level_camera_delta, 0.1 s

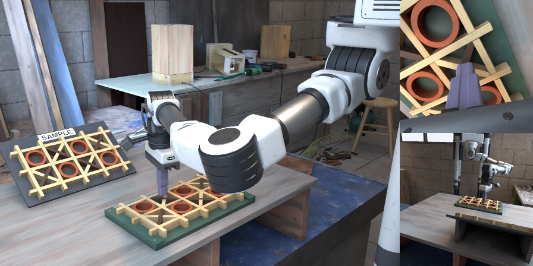R -91 463 957, 0 100 0, -47 0 89, 0. Base. Camera 515, 0 31 95, 100 -1 0

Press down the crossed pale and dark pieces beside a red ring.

R477453495500499500540 B500500500
